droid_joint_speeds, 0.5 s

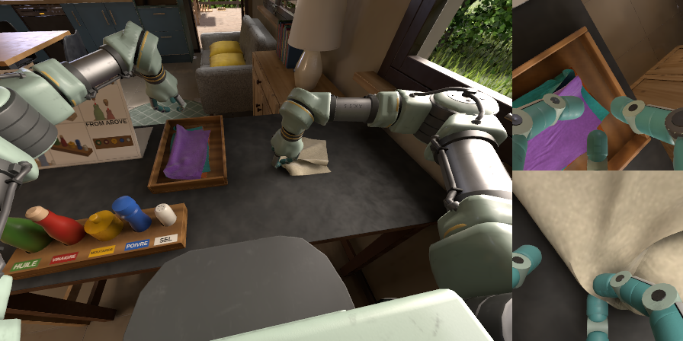R joints 93 40 -97 109 -131 92 35, 530 -173 22, 25 4 -97, -95 -15 -25, 34, tips 0 -58 147, 6 1 145, -9 5 147. L joints 98 20 -90 60 -132 88 15, 745 166 143, 51 3 -86, 86 -3 50, 26, tips 0 21 147, 18 -11 147, -18 -11 147. Torso joints 244. Base. Head -10 48. Camera 104 -14 478, 65 -12 -75, -17 -98 0

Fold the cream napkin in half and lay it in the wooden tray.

[0.00, -0.04, 0.00, 0.01, -0.01, 0.01, 0.03, 0.87, 0.000, 0.000, 0.000, 0.000, 0.000, 0.000, 0.000, 0.000, 0.000, 0.00, 0.00, 0.00, 0.00, 0.00, 0.00, 0.00, 0.81, 0.000, 0.000, 0.000, 0.000, 0.000, 0.000, 0.000, 0.000, 0.000, 0.000, 0.000, 0.000, 0.000, 0.00, 0.00]
